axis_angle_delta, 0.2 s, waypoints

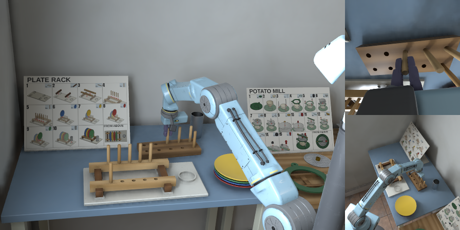R 683 -277 926, 12 -7 -99, -51 -86 0, 10. Camera -153 886 1638, 52 -75 -40, -80 -60 6

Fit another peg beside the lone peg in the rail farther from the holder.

position: 0.0 0.0 0.7; gripper: 0.0
